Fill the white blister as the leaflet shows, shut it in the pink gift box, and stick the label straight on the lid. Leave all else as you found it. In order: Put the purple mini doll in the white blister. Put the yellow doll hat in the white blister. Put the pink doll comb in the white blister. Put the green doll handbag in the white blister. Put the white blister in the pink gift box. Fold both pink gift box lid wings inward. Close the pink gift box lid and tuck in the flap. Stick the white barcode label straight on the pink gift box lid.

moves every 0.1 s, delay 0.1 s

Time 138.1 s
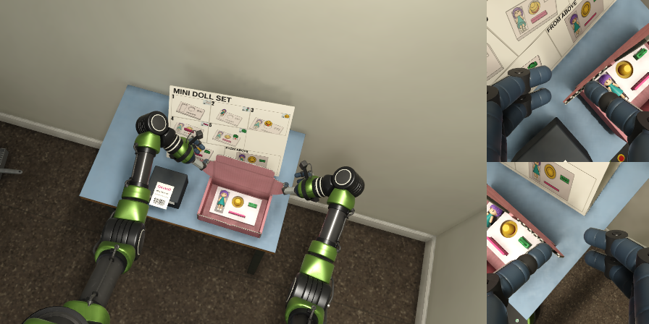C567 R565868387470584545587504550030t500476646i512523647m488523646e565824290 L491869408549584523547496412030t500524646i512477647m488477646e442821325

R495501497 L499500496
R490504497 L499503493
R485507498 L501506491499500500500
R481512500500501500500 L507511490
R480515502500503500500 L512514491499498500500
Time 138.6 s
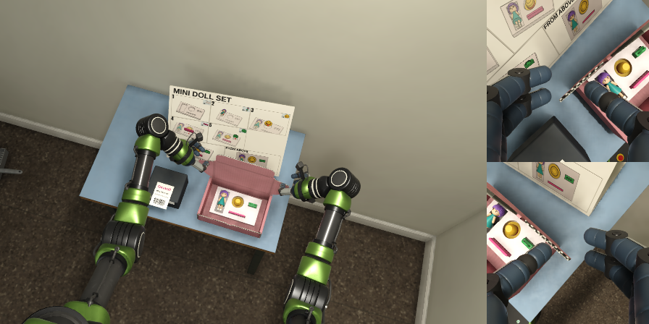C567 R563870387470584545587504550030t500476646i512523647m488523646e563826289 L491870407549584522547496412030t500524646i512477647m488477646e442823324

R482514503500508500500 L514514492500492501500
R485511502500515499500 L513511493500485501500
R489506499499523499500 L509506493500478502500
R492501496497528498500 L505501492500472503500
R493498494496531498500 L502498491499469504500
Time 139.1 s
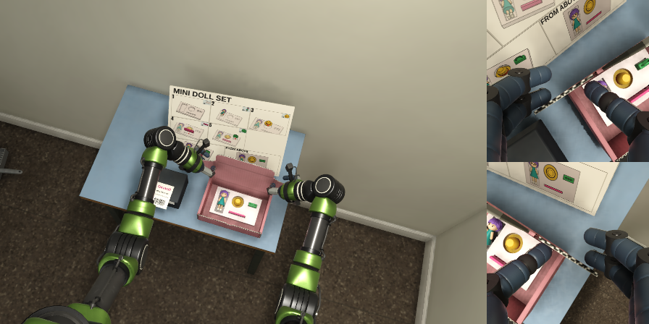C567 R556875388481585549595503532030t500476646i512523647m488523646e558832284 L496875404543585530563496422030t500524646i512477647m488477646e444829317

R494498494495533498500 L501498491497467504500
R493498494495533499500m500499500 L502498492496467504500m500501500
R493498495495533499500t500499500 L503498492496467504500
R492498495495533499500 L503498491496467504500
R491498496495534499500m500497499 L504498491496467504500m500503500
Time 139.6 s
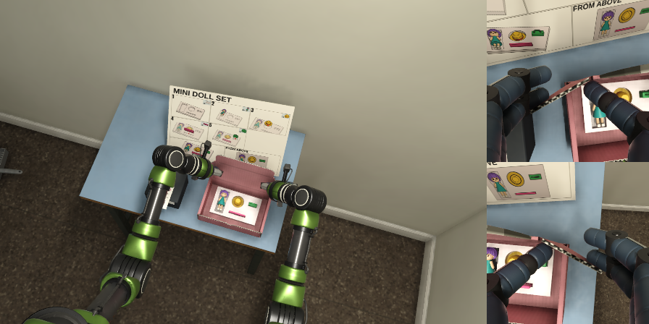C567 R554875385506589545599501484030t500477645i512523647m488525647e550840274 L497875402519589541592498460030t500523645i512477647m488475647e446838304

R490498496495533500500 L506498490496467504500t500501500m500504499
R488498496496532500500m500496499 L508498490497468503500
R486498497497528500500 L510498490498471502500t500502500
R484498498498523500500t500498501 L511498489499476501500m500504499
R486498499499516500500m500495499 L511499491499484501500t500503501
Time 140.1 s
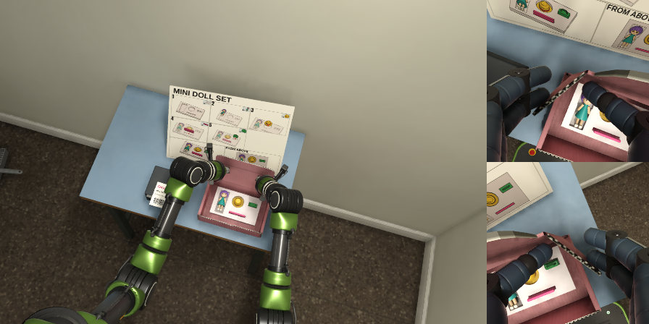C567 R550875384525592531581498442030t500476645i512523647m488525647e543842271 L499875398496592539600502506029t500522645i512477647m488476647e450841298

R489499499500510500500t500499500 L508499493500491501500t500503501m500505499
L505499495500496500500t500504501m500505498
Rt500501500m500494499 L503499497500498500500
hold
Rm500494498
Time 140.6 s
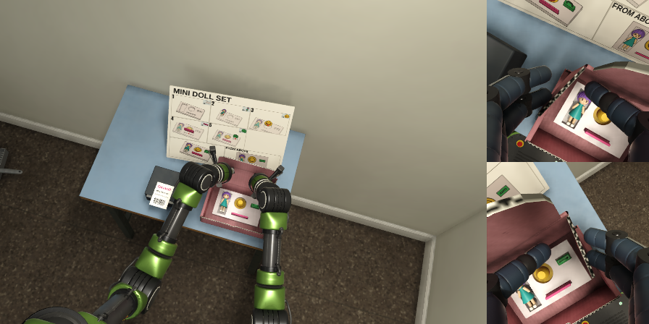C567 R547875383528592528574498432031t500476646i512523647m488524647e541842271 L502875396491592538598502517030t500525645i512477647m488478646e452842296

Rm500495498
hold
Lm500502499
R499498499t500498500i500502500m500498499
R498498499499497501500m500499499 Lt500501500
R498498499498492502500m500499499
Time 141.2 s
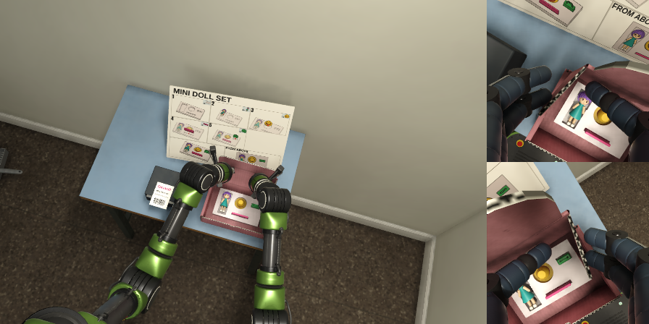C567 R547875383528592528574498433031t500475646i512524647m488523646e541842271 L502875396491592538598502517031t500525646i512477647m488478646e452842296

R497498499496486504500m500499499 Lm500502499
R496498499495481505500
R496498498495481505500m500498499 Lt500500501
R497498498496485504500t500505500i500495500m500499500
R498498499498491502500t500506500m500499500 Lm500502500
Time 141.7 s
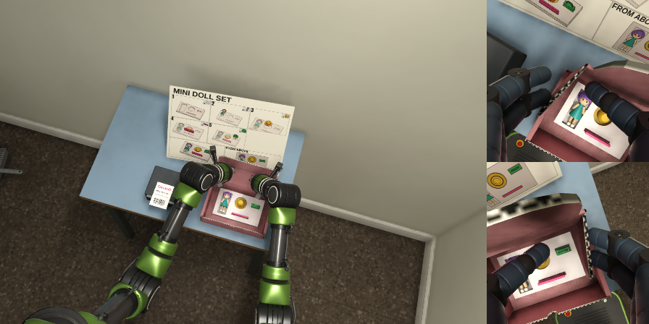C567 R545875383517595527587499451034t500474646i512525647m488526647e543840275 L502875396491592538598502517030t500524646i512477647m488477646e452842296

Rt500506500i500499500m500499500 Lt500501500
Rt500506500m500499500
R499499499t500506500i500500499
Rt500506500m500499500
Rt500506499
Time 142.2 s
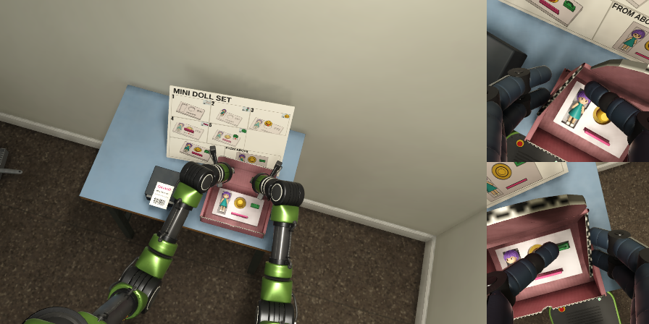C567 R545875383514595527590499456025t500484646i512526647m488527647e544839276 L502875396491592538598502517031t500524646i512477647m488476647e452842296

Rt500506500
Rt500506500
Rt500505500
Rt500501499m500498499 Lm500504499
Rt500506496i500493498m500492498
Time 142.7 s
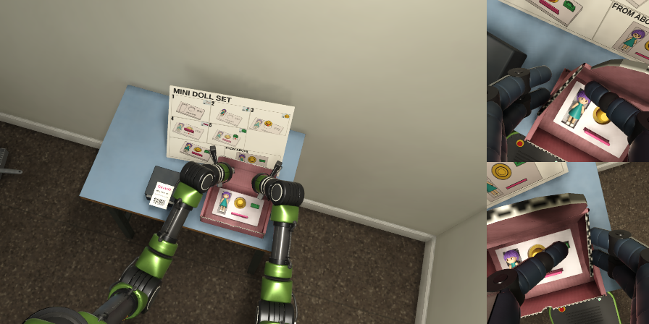C567 R545875383514595527590499456017t500492646i512526647m488527647e544839276 L502875396491592538598503517031t500524646i512477647m488476647e452842296

Rt500514492i500485496m500485496
Rt500522486i500478492m500478492
Rt500519488i500480493m500480493
Rt500515491i500483494m500483494 Lt500499500
Rt500514492i500484494
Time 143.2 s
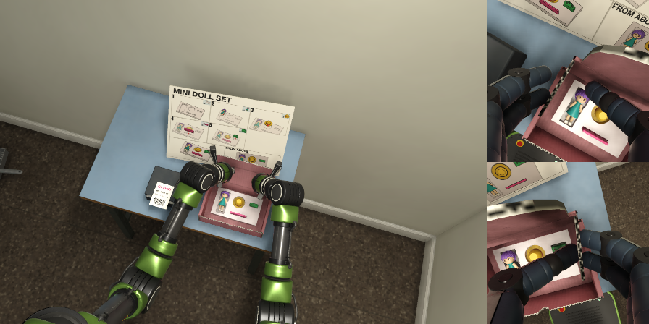C567 R545875383514595527590499456000t500503639i512517644m488518645e544839276 L502875396491592538598502517031t500525646i512477647m488477647e452842296

hold
Rt500515491i500484494m500482494
Ri500483494m500482493
hold
Lm500505499
hold
L500499498500504500500t500502500i500498500m500502499
L500499497498510500500
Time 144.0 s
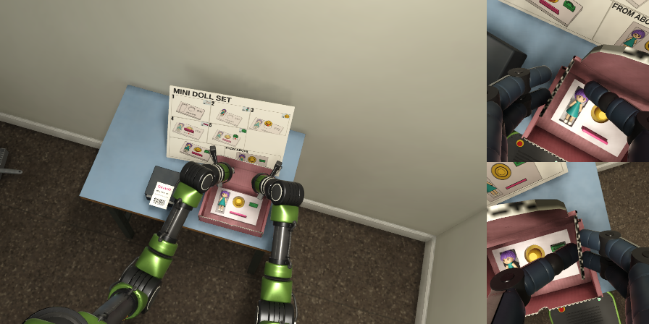C567 R545875383515595527590499456000t500503640i512517645m488518645e544839276 L502875396491592538598503517030t500524646i512477647m488477647e452842296

L501499495496519499500
L502499494494529499500m500501499
L502499493494532498500
L502499494494529498500
L501498495496521499500t500494500i500506500m500501500
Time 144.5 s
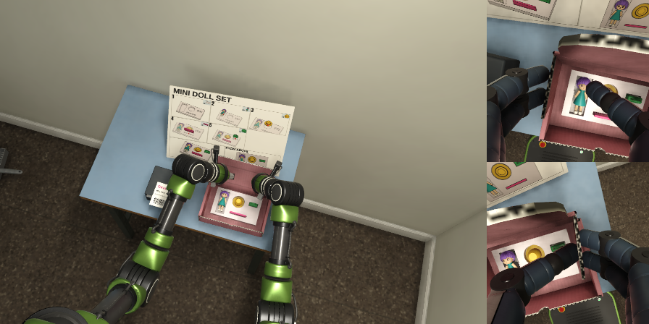C567 R545875383515595527590499456000t500503640i512516645m488518645e544839276 L503875394504594533599501483034t500526646i512475647m488474646e451840299

Lm500501500
L501498497499505500500t500494500i500501499m500500501
L501499498t500494500i500501499m500500501
Lt500494500m500501500
Lt500494500m500501499
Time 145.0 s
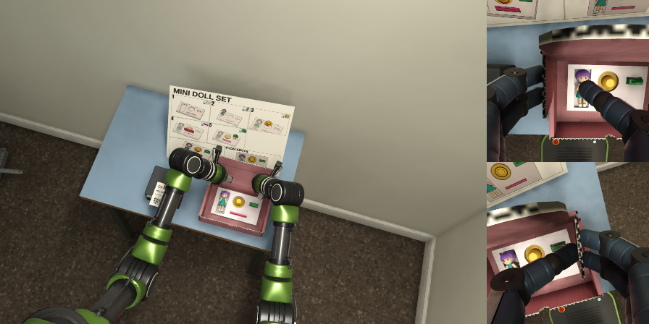C567 R545875383515595527590499456000t500503640i512517645m488518645e544839276 L503875393510595529595500469028t500518646i512473647m488473647e451838303

Lt500494500
Lt500494500
Lt500494500
Lt500494500m500501500
Lt500497498i500505498m500503499
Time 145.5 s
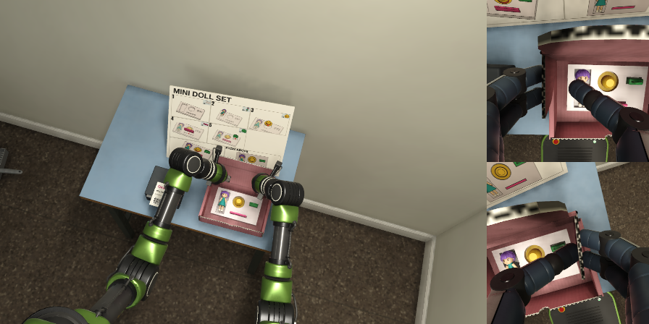C567 R545875383515595527590499456000t500503640i512517645m488518645e544839276 L503875393510595529595500469019t500509646i512473647m488472647e451838303

Lt500490494i500512496m500510497
Lt500483489i500520494m500518495
Lt500479486i500524492m500522493
Lt500486490i500520493m500516494
Lt500487492i500520493m500515495
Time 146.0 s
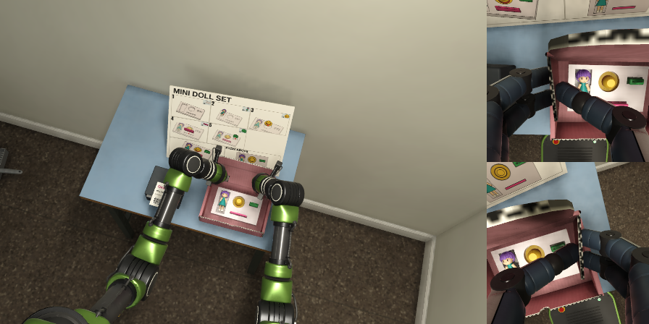C567 R545875383515595527589499455000t500503640i512517646m488518645e544839276 L503875394509595529595500469000t500496639i512479645m488482644e451838303

hold
hold
R498499497502499500500 L500500496502499499500
R497500494504498499500 L500501494505499498500i500520493
R497503488509496498500i500482492 L499503489510499497500
R496505484513494496500 L498504485514499495500
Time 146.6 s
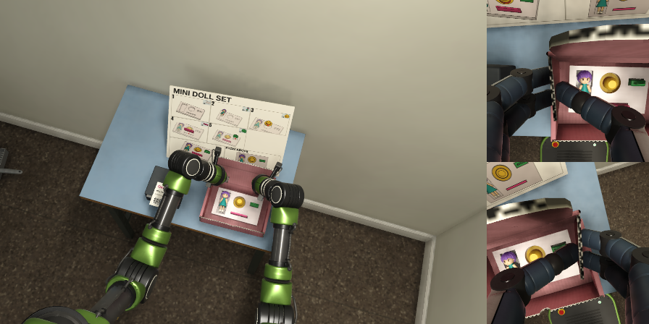C567 R545875383515595529590499456000t500503640i512517646m488518645e544840275 L503875393510595531595500469000t500496639i512480645m488483644e450839301

R495506480516493495500 L497507481517499494500
R494508479518494494500 L496508480519499493500
R494510479519495494500 L496510480520499493500
R494511480520497493500 L496512481521499493500
R494512481521498493500 L496513482521500493500
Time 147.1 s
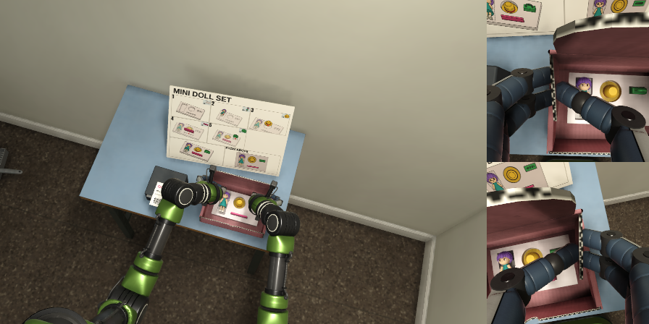C567 R544878375518583553593502464000t500503640i512518645m488517645e542848257 L502878386516582555596501471000t500496639i512480646m488483644e444848284

R494513482521499494500 L496514483521500493500
R494515483521500494500 L496516484521501493500
R494516484520500494500 L497518485521501493500
R494518485520499493500 L497519486520502494500
R495519486520499492500 L497520488520502495500
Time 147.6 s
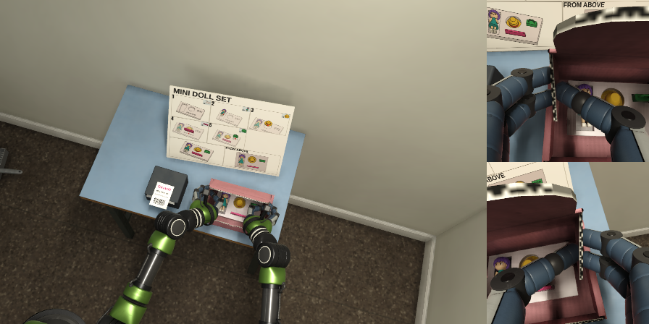C567 R542883369524561575594505465000t500503640i512518646m488517645e540853236 L500883380523559577596502470000t500496639i512480646m488483644e437853265

R496520487520498491500i500480492 L496520489520503496500
R497520487520497490500 L496521490521504497500
R497520488518496490500 L495521491520505497500
R498520489517496490500 L496520492519505498500
R499516492513497491500 L496516494515503499500
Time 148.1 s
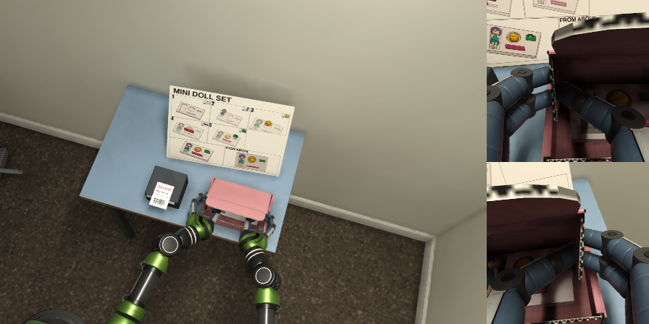C567 R541891364527534590595503470000t500503640i512519646m488517645e539853225 L499891377529533590594507467000t500496639i512480646m488483644e432853255

R500512494509498493500 L498512496511502500500
R499506497505499496500
R499503498
L500501499
hold
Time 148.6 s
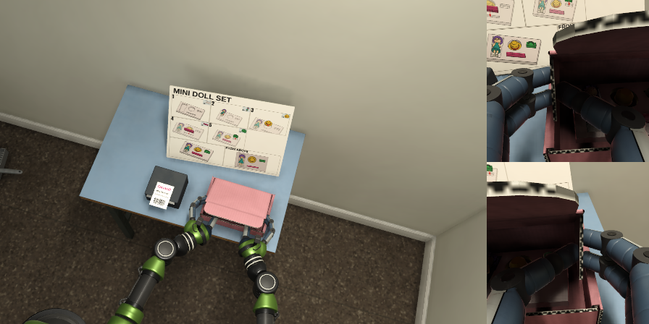C567 R542894363528522593596499472000t500503640i512518645m488517645e539853224 L498894376531522592593511466000t500496639i512480646m488483644e432853254

hold
Lt500490494i500515494m500511496
Lt500497498i500505498m500504499
Lt500501500i500499500m500499500
Lt500502500i500498500m500498500
Lt500503500i500497500m500497500
Lt500504500i500497500m500497500
Lt500517504i500495500m500494501
Lt500519505i500495500m500492501
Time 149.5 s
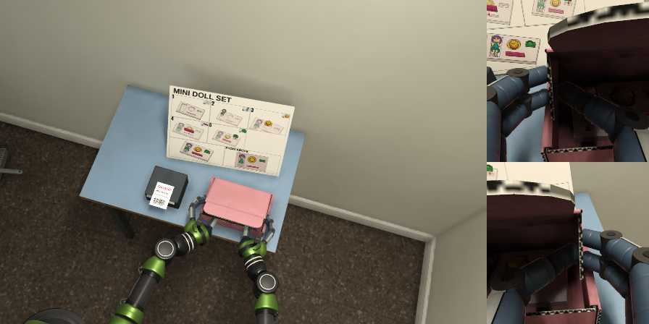C567 R542894363528522594596499472000t500503640i512517645m488517645e539853224 L498895375531522592593512465005t500500639i512476646m488478645e432853255

Lt500517504m500494501
Lt500510503i500500501m500499501
Li500504501m500503501
Lt500503501i500506500m500506500
Li500506500m500506500
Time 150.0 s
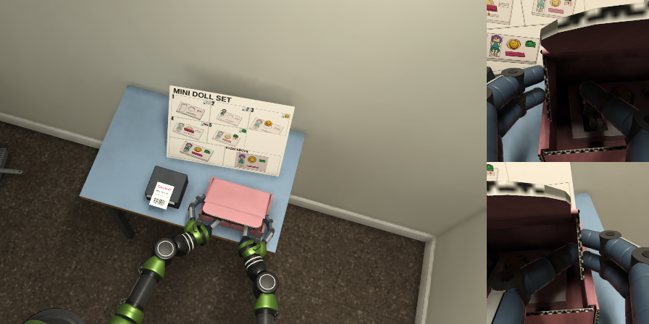C567 R542894363527522594596499472000t500503640i512517645m488517645e539853224 L498895375531522592593512465031t500520645i512473647m488473646e432853255

Li500506500
hold
L500499499i500506499m500502500
L500499499m500502500
L499499499i500506498m500503500
L497499498i500507498
L496498497500500499500
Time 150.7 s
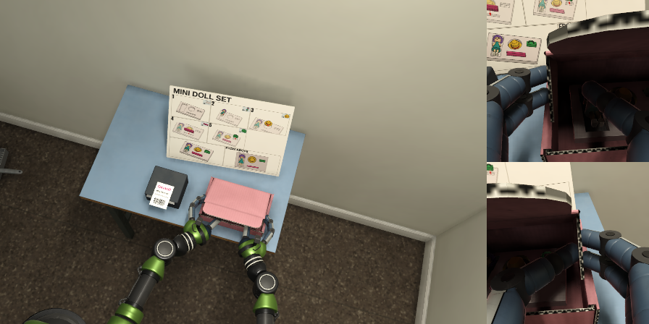C567 R542894363527522594596499472000t500503640i512517645m488517645e539853224 L498895376531522592593511466027t500522645i512477647m488479647e432853254

L495498496499500499500
L494498494497501498500i500505499m500499500
L494498491495501498500m500499500
L494499489493501497500
L495499487492501496500i500502499
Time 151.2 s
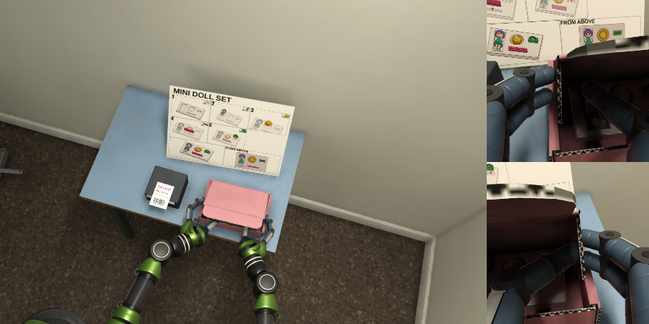C567 R541894363527522594596499472000t500503640i512516645m488517645e539853224 L496894373533525591593508464024t500522645i512482646m488479647e431853252

L495499487492501496500i500501500
L495499487491501496500i500500499
L494499488491501496500i500498500
L494499489492501497500i500497501
L492499491493502498500i500497501
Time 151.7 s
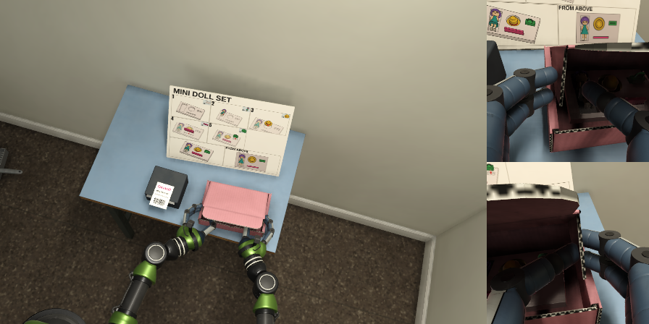C567 R541894363527522594596499472000t500503640i512516645m488517645e539853224 L494894368536534587593497463024t500522645i512482646m488479647e430853248

L491498495493503500500
L490498499494504501500
L489498502494504502500
L488498503494505503500
L486498504494505504500
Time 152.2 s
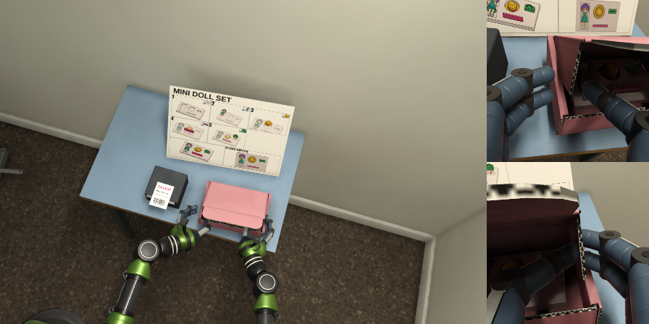C567 R541894363527522594596499472000t500503640i512516645m488517645e539853224 L490894367540543581591493459025t500522645i512480646m488479647e430853247

L486498504495505504500
L486498504495505504500
L487497505495505504500
L487497505494505504500
L486497504494505504500
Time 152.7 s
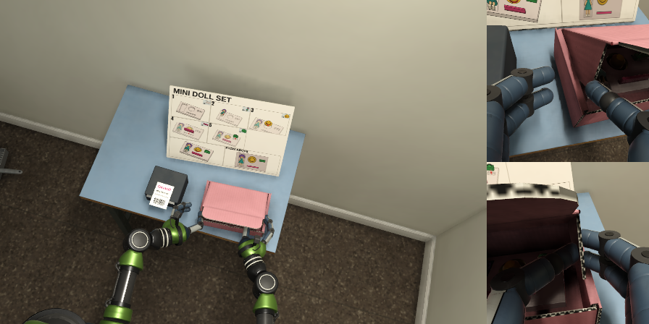C567 R541894363527522594596499472000t500503640i512516645m488517645e539853224 L484893368544551574588495452030t500526647i512479646m488479647e432853250

L485497503495505504500t500496499i500502500m500503500
L488497498497506507500t500491497i500505499m500506498
L491497492500507510500t500483494i500513496m500514496
L499494480505510516500t500497500i500501500m500501500
L506491468509513521500t500497499i500503499m500503499
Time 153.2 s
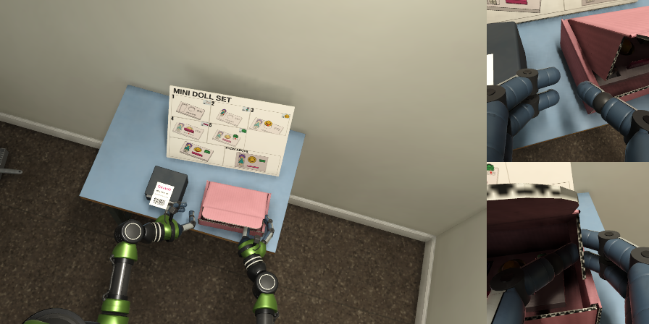C567 R541894363527522594596499472000t500503640i512516645m488517645e539853224 L479893367545559567583501444009t500514643i512487645m488488645e432853254

L517486456513515526500t500506503i500494502m500494502
L525482451516517529500t500504502
L534477451518518530500
L540474456518518530500
L545472465519518530500
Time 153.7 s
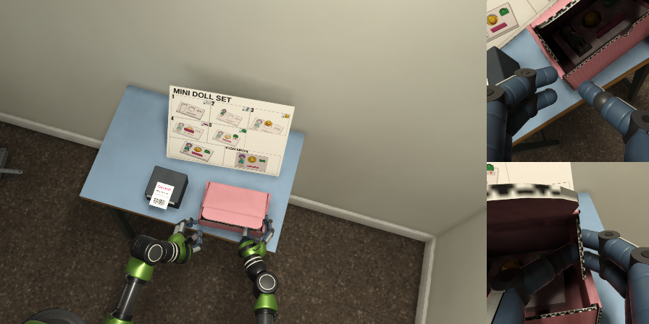C567 R541894363527522594596499472000t500503640i512516645m488517645e539853224 L489886349535562570559543432019t500519645i512482646m488483646e428852243

L547472474519517530500
L545474487519518531500
Ri500483492m500484494 L542477497518517530500
L535482507516516528500
L527487512514514525500
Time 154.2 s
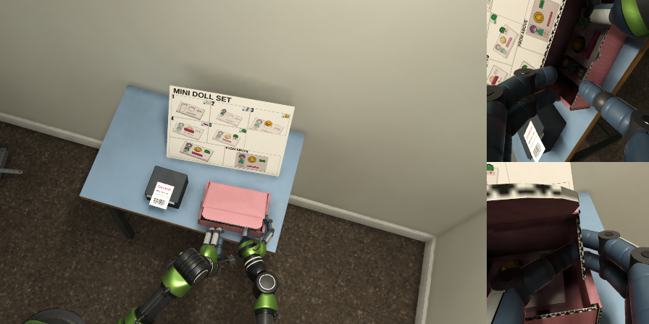C567 R541894363527522594596499472000t500503640i512516645m488517645e539853224 L508875343527557578512578438020t500519646i512482646m488483646e429853252

L517491513511511519500
L510495511508507513500
L504497506504504507500
hold
L500499500
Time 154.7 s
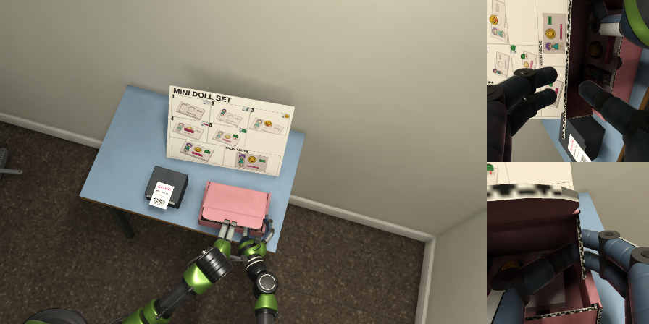C567 R541894363527522594596499472000t500503640i512516645m488517645e539853224 L514872348524553581486585449020t500519646i512482646m488483646e439853260

hold
hold
L501500500501498500500
L501501500501495500500
L503503502501493500500
L504505505500492500500
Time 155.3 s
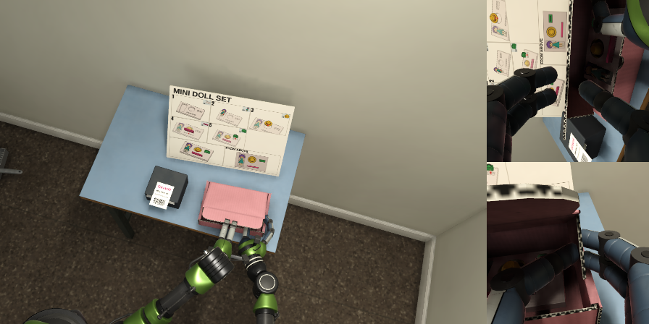C567 R541894363527522594596499472000t500503640i512516645m488517645e539853224 L515873348521553582487585449020t500519646i512482646m488483646e439853261

L504507510500494500500
L504508513
L502508512
L501506509
L501503504
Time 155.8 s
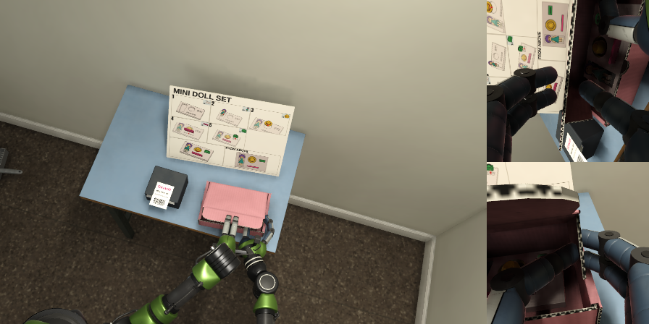C567 R541894363527522594596499472000t500503640i512516645m488517645e539853224 L516876353516553583490585448020t500519646i512482646m488483646e443852263

hold
hold
hold
Lt500495500i500504500m500505500
hold
Lt500495500i500504500
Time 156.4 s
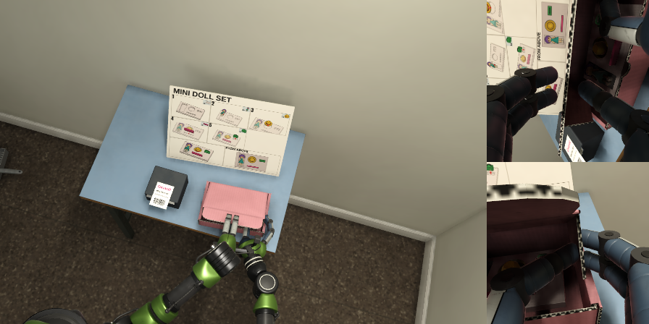C567 R541894363527522594596499472000t500503640i512516645m488517645e539853224 L516877354516553583490585448016t500517646i512483646m488484647e443852264

Lt500495500i500504500m500505500
Lt500495500i500504500m500505500
Lt500495500i500504500m500505500
Lt500495500i500504500m500505500
Lt500495500i500504500m500500499
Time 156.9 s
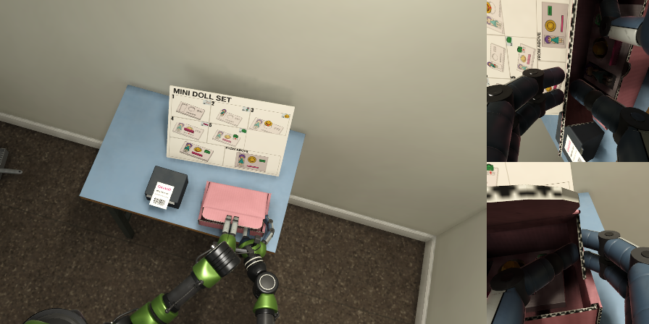C567 R541895363527522594596499472000t500503640i512516645m488517645e539853224 L516877354516553583490585448003t500510646i512489646m488490647e443852264

Lt500499500i500505500m500499500
Lt500498499i500501500m500502499
Lt500491495i500506497m500509497
Lt500483491i500511494m500514494
Lt500479488i500516492m500517492
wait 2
L499500499503500499500
L498502499506501499500
L497506499511503497500
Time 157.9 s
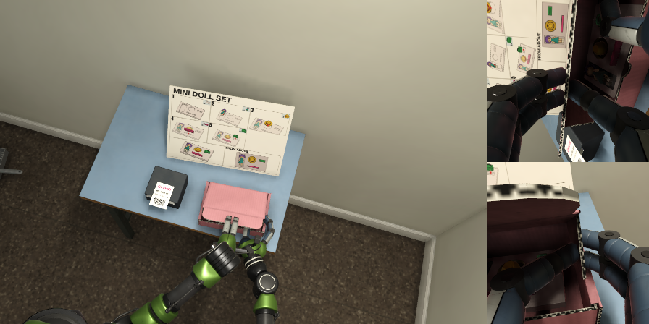C567 R541895363527522594596499472000t500503640i512516645m488517645e539853224 L516877354516552584490585449000t500506645i512492646m488492646e443852264

L496510500515504496500
L495514500519505495500
L495516501521505494500
L496517501522504494500
L497518501522504494500t500482490m500517492
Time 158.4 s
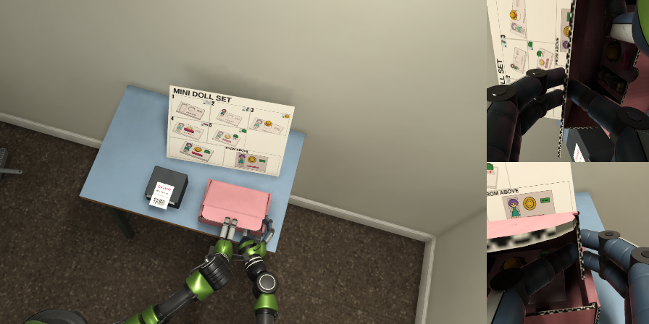C567 R541895363527523594596499472000t500503640i512516645m488517646e539853224 L516879354522534591492594467000t500506644i512491646m488492646e435853257

L498519501522503494500
L500520502521502493500
L501520503518502494500
Ri500483493m500482492 L502518503514501495500t500483491i500518492m500518492
L502513503509501497500
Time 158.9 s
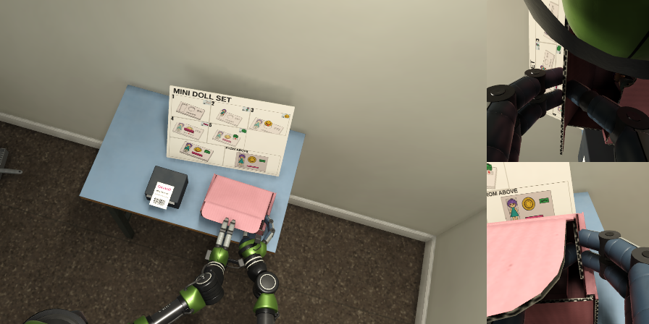C567 R542895363528522593596499472000t500502641i512516645m488518646e539853225 L515886355527498596500600502000t500505644i512490646m488491646e430853253

L501506502503500499500t500482490i500516493m500517492
L501498500496500502500
L500491498490500504500
L499486497484500505500
L500483497480500506500
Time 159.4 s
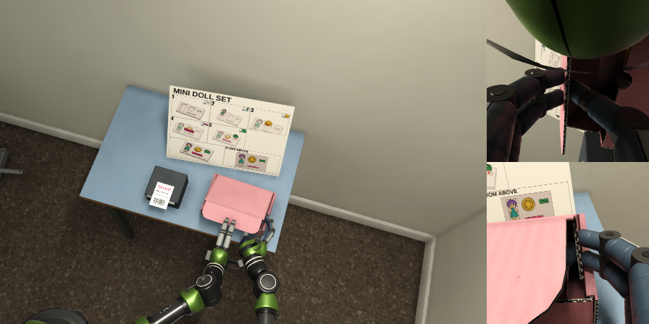C567 R542895363527522594596500472000t500502641i512516645m488518646e539853225 L515887356528495596501600505000t500505644i512491646m488492646e430853254

L500482498479500507500
L501483499479500507500
L501486499483500506500
L501490500488500504500
L500494500493500502500
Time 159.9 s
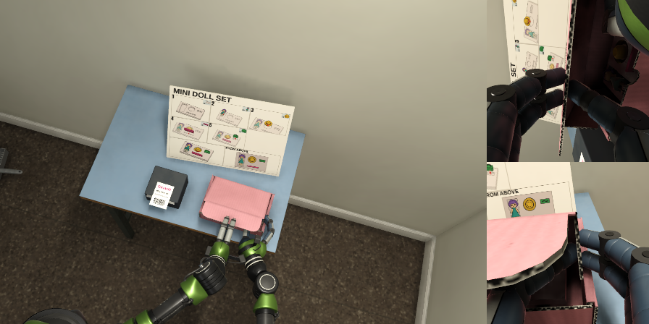C567 R542895363527522594596499472000t500502641i512516645m488517645e539853224 L515881355527524593493597477000t500506644i512491646m488492646e432853255

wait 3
Rt500513492i500487495m500488495
Rt500504498i500495499m500496499
Rt500499500i500501500m500501500
Rt500498500i500502500m500502500
Rt500497500i500503500m500503500
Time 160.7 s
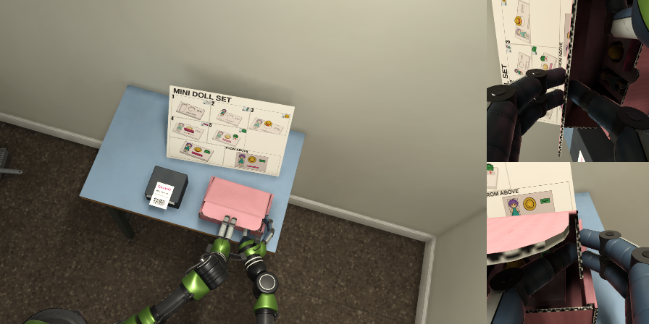C567 R541895363527522594596499472000t500501641i512518646m488518646e539853224 L515880356527530591491595471000t500506644i512491646m488491646e434853257

Rt500496500i500504500m500504500
Rt500481503i500507501m500506501
Rt500481504i500504501m500504501
Ri500501500m500501500
Rt500493501i500497500m500497500
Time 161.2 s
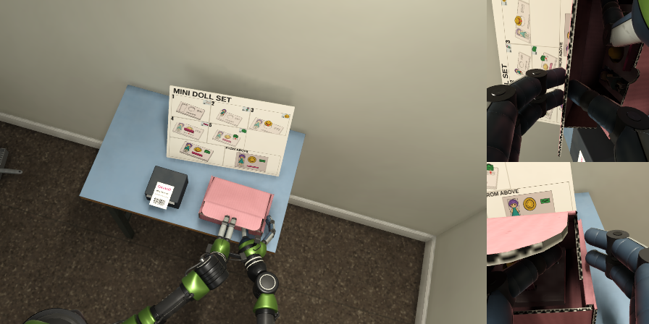C567 R542895363527522594596499472023t500483644i512524646m488524646e539853224 L515880356527530591491595471000t500506644i512491646m488491646e434853256

Rt500497501
Lt500481489i500514494
R500499499t500499500
R501499498t500499500
R502499496
R502499495
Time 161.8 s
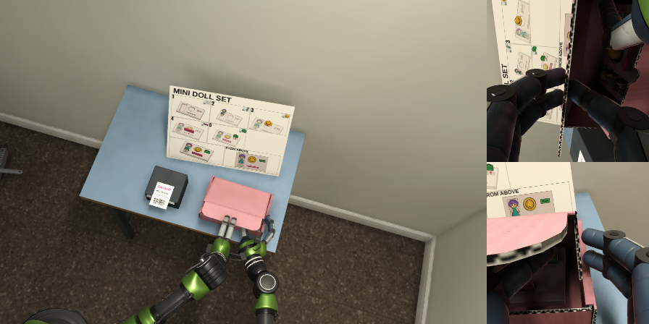C567 R542895363527522594596499472025t500479645i512521646m488521646e539853224 L515880356527530591491595471000t500505644i512491646m488491646e434853256

R502498493499499501500
R501498492498498502500
R499497490497498503500
R497498488496497504500
R496498487495496504500
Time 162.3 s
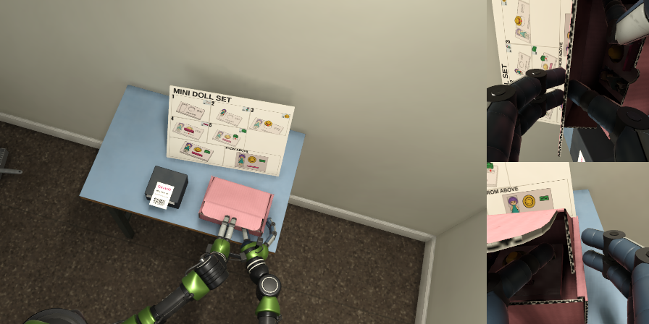C567 R543894360525525594597501474025t500478645i512521646m488521646e539853221 L515880356527530591491595471000t500505644i512491646m488491646e434853256

R497498487495496505500
R497498487495496505500
R497498487494496505500
R498498488494496504500
R502497490494495503500
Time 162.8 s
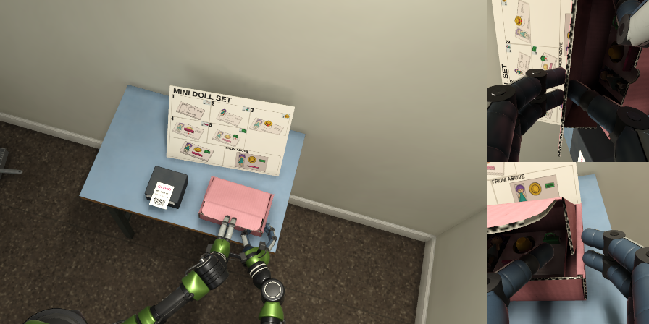C567 R541894354518534592598505479025t500478645i512521646m488521646e538853217 L515880356527530591491595471000t500505644i512491646m488491646e434853257

R505498491494495502500
R509498493494495501500
R511498494494495501500
R512498496493495500500
R513498496493495500500
